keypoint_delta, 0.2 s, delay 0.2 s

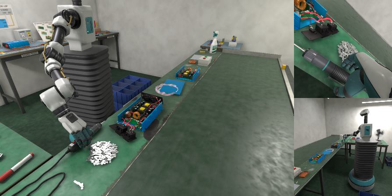R -296 536 590, 0 100 0, 89 0 -45, 60, tips 15 9 124, 21 84 126, 4 84 126, -13 85 122, -27 87 109. Base. Camera 556, 0 48 88, 100 0 0

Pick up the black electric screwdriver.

R500503499499500500499500500t500499499i500500500m500500500r500500500l500500500 B500500500
